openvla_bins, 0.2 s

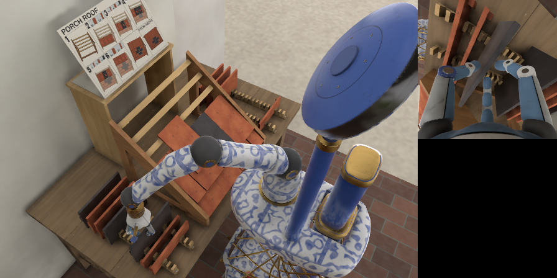R -257 355 1414, 2 63 78, -84 -41 35, 32, tips 0 -24 147, 21 12 147, -21 12 147. Base. Camera 2173, -1 -63 -78

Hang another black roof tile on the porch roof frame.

128 134 135 128 128 128 42 128 131 128 126 127 128 131 127 128 128 128 128
